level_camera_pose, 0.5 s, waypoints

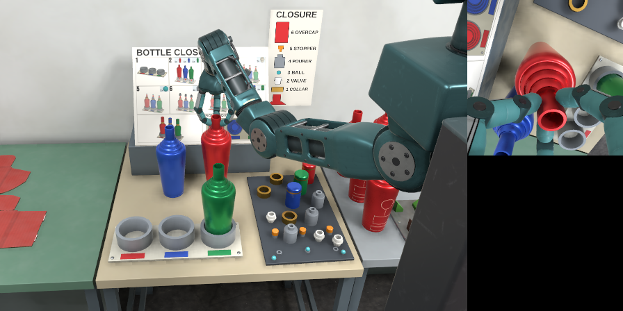R -36 580 1087, 0 100 0, -3 0 -100, 19, tips 0 -13 149, 18 11 151, -17 10 150. Base. Camera 839, 1 54 84, 100 -2 0
R491645522500600500497500400019t500500500i500500500m500500500 B500500500

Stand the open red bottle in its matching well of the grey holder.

R471640499500600500496500400024t500527482i461478466m537479468 B501500499
